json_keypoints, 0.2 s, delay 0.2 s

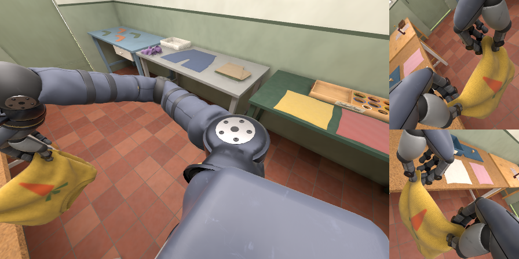R 512 -65 299, -1 -1 -100, 89 45 -1, 5, tips 15 41 122, 21 61 125, 4 62 125, -13 58 122, -28 59 109. L 511 67 299, -1 1 -100, -89 45 1, 3, tips 17 -42 122, 21 -61 125, 4 -61 125, -12 -56 122, -28 -58 110. Base. Head -66 49. Camera 83 -72 606, 27 -60 -75, -91 -41 0
{"right": {"points": [512.5, -64.4, 419.3, 500.4, -70.9, 299.4, 522.8, -59.5, 299.2], "thumb": [15.3, 41.4, 122.2], "index": [20.6, 61.1, 125.0], "middle": [4.1, 62.0, 124.7], "ring": [-13.0, 58.4, 121.9], "little": [-27.9, 58.9, 108.9]}, "left": {"points": [512.3, 65.8, 418.9, 500.6, 71.9, 299.0, 521.4, 61.3, 298.7], "thumb": [16.8, -42.3, 122.1], "index": [21.0, -60.5, 125.0], "middle": [4.3, -60.8, 124.8], "ring": [-12.3, -56.2, 121.9], "little": [-27.8, -57.7, 109.6]}, "base": [0.0, 0.0, 0.000], "head": [-1.149, 0.849]}

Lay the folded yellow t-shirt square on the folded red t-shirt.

{"right": {"points": [512.0, -63.4, 419.6, 502.4, -68.7, 299.7, 520.2, -59.6, 299.5], "thumb": [16.9, 51.5, 118.2], "index": [20.5, 53.1, 122.6], "middle": [4.3, 59.3, 123.5], "ring": [-12.5, 57.9, 121.5], "little": [-27.9, 59.3, 109.0]}, "left": {"points": [511.7, 66.8, 419.3, 501.8, 72.1, 299.4, 519.6, 63.1, 299.2], "thumb": [16.8, -51.5, 118.6], "index": [20.7, -52.2, 122.1], "middle": [4.5, -58.2, 123.4], "ring": [-12.4, -56.5, 121.9], "little": [-27.7, -57.6, 109.6]}, "base": [0.0, 0.0, 0.232], "head": [-1.147, 0.849]}
